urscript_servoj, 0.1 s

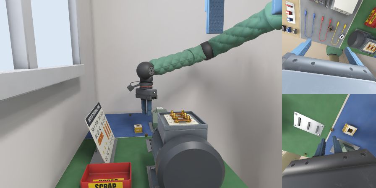R joints 49 60 -65 98 69 -81 2, 732 -437 128, 0 0 -100, 56 -83 -1, 24. L joints 81 60 -76 110 88 -97 48, 734 348 432, 0 0 -100, 0 -100 0, 110. Torso joints 870. Base. Camera 861 558 389, -10 -98 -16, -99 11 -3
servoj([0.8479, 1.0501, -1.1402, 1.7186, 1.2018, -1.4078, 0.0286]) # right
rq_move(199) # right
servoj([1.4113, 1.0536, -1.3182, 1.9125, 1.5298, -1.6993, 0.8458]) # left
rq_move(0) # left
set_torso([0.870])
set_base([0.000, 0.000, 0.0000])

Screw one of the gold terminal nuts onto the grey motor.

servoj([0.8051, 1.0316, -1.1446, 1.6624, 1.1679, -1.3530, 0.0599]) # right
